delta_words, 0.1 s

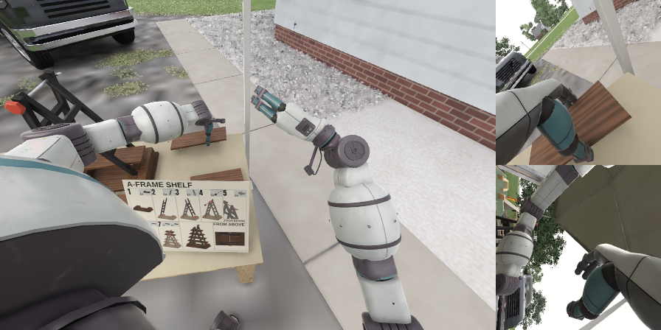R 59 287 475, -46 3 88, -67 -66 -33, 64, tips 21 16 153, 34 100 154, 9 100 154. L -221 673 779, -12 99 -1, 11 0 -99, 102, tips 22 2 153, 30 -121 155, 6 -121 154. Base. Head 34 50. Camera 1475, 0 77 64, 100 0 0

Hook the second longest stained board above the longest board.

R right 0 open 1t500500500i500500500m500499500 L left 3 up 6 near 3 tipnear 1 tipleft 1 close 15t501471501i499517502m500510500 B500500500
